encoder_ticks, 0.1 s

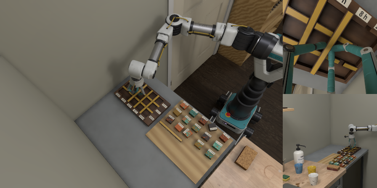R joints 113 74 -110 92 87 -90 116, 549 -600 35, 1 -14 -99, -15 -98 14, 9, tips 0 -15 199, 4 8 196, -5 8 197. Torso joints 288. Base. Camera 965 -90 1145, -33 -37 -87, -61 79 -11
3338,2895,802,3100,3034,1024,3364,9,0,-15,199,4,8,196,-5,8,197,288,0,0,2048

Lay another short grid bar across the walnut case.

3331,2892,816,3045,3095,1029,3311,0,0,2,193,-6,-3,191,5,-3,191,288,0,0,2048
